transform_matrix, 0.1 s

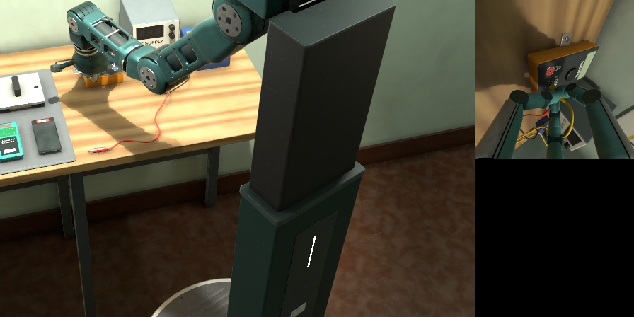R 632 -13 64, 46 -52 -72, 46 -56 69, 0, tips 0 0 144, 9 5 150, -10 6 150. Base. Camera -767 811 1311, 51 -50 -70, -64 -76 8
matrix: 0.765 0.456 0.455 0.632 0.644 -0.560 -0.521 -0.013 0.018 0.692 -0.722 0.064; gripper: 0.000; thumb: 0.000 0.000 0.144; index: 0.009 0.005 0.150; middle: -0.010 0.006 0.150
base: 0.000 0.000 0.000

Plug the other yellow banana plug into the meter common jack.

matrix: 0.764 0.460 0.452 0.631 0.645 -0.561 -0.520 -0.013 0.015 0.689 -0.725 0.062; gripper: 0.022; thumb: 0.000 0.010 0.137; index: -0.021 -0.012 0.125; middle: 0.020 -0.012 0.125
